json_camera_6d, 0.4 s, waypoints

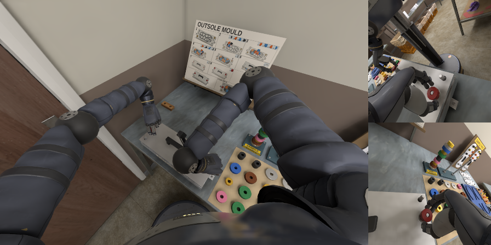R 98 190 546, 0 61 79, 95 -24 18, 29, tips 15 23 124, 24 68 126, 6 67 126, -10 40 66, -22 39 60. L -167 33 666, 0 61 79, -29 -76 59, 35, tips 16 -21 124, 24 -71 125, 6 -72 126, -10 -43 56, -22 -41 51. Base. Head -14 52. Camera 630, 0 -61 -79
{"right": {"position": [0.098, 0.190, 0.546], "rotation": [-0.301, -0.755, 0.583, 0.953, -0.238, 0.185], "gripper": 0.029, "thumb": [0.015, 0.023, 0.124], "index": [0.024, 0.068, 0.126], "middle": [0.006, 0.067, 0.126], "ring": [-0.010, 0.040, 0.066], "little": [-0.022, 0.039, 0.060]}, "left": {"position": [-0.167, 0.033, 0.666], "rotation": [-0.956, 0.231, -0.182, -0.294, -0.756, 0.585], "gripper": 0.035, "thumb": [0.016, -0.021, 0.124], "index": [0.024, -0.071, 0.125], "middle": [0.006, -0.072, 0.126], "ring": [-0.010, -0.043, 0.056], "little": [-0.022, -0.041, 0.051]}, "base": [0.000, 0.000, 0.000], "head": [-0.248, 0.908]}

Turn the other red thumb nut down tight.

{"right": {"position": [0.098, 0.190, 0.547], "rotation": [0.357, -0.740, 0.570, 0.934, 0.280, -0.221], "gripper": 0.013, "thumb": [0.016, 0.032, 0.122], "index": [0.023, 0.062, 0.125], "middle": [0.006, 0.063, 0.124], "ring": [-0.010, 0.040, 0.062], "little": [-0.021, 0.039, 0.057]}, "left": {"position": [-0.168, 0.033, 0.666], "rotation": [-0.592, 0.636, -0.495, -0.806, -0.466, 0.366], "gripper": 0.039, "thumb": [0.015, -0.020, 0.124], "index": [0.023, -0.074, 0.125], "middle": [0.006, -0.074, 0.126], "ring": [-0.010, -0.041, 0.065], "little": [-0.021, -0.039, 0.058]}, "base": [0.000, 0.000, 0.000], "head": [-0.232, 0.901]}
